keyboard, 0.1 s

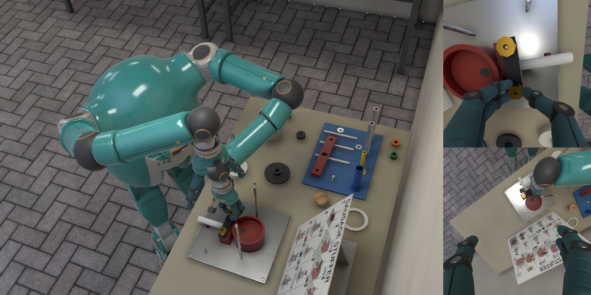R -114 1012 711, 0 100 0, 79 0 61, 126, tips 0 -75 146, 12 74 147, -12 74 147. L -106 1385 870, 7 100 1, -81 5 58, 14, tips 0 16 145, 12 -15 146, -12 -15 147. Base. Camera 1463, -7 77 63, 100 10 0

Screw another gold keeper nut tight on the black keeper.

L> e5 x14
